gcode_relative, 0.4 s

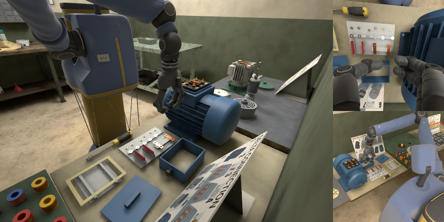R 701 -7 183, -2 4 -100, -12 99 4, 24, tips 0 -24 158, 15 23 160, -15 22 160. Camera 1154 -419 534, -65 57 -51, 65 76 2

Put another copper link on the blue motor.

G91 G1 X1.8 Y-14.5 Z-87.3 A-1.4 B-0.3 C-0.1 S24.1
